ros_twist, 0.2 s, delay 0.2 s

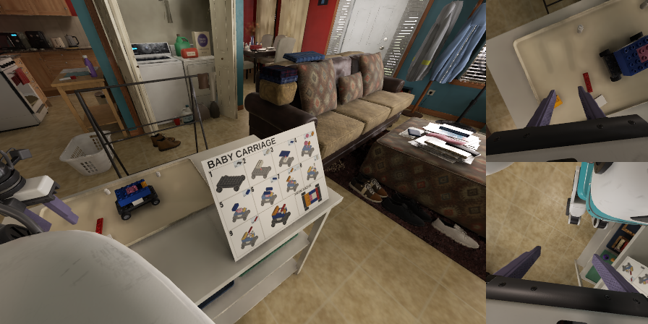R 242 -185 285, 0 0 -100, 0 100 0, 128. L 75 653 78, 8 10 -99, 83 -56 1, 55. Base. Head 35 38. Camera 141 49 530, 65 45 -62, 57 -82 0

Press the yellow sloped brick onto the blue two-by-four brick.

right_twist: {linear: {x: 0.000, y: 0.000, z: 0.000}, angular: {x: 0.00, y: 0.00, z: 0.00}}
right_gripper: {position: 0.128}
left_twist: {linear: {x: -0.110, y: -0.004, z: -0.043}, angular: {x: -0.20, y: 0.06, z: 0.67}}
left_gripper: {position: 0.055}
cmd_vel: {linear: {x: 0.000, y: 0.000}, angular: {z: 0.00}}
head: {pan: 0.00, tilt: 0.00}
